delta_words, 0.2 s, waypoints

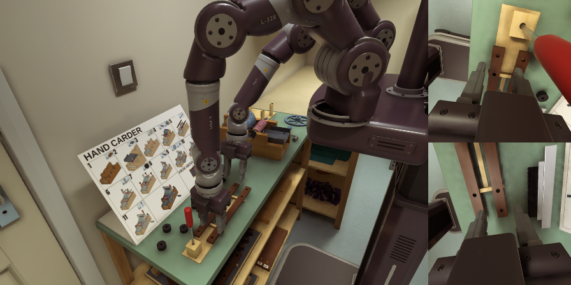R 35 510 680, -11 98 -17, -85 0 52, 45. L -41 526 483, -1 100 1, -85 -1 52, 45. Base. Camera 581, -3 48 87, 100 7 0

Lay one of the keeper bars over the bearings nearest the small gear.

R down 10 near 1 tipaway 0 L right 0 B500500500
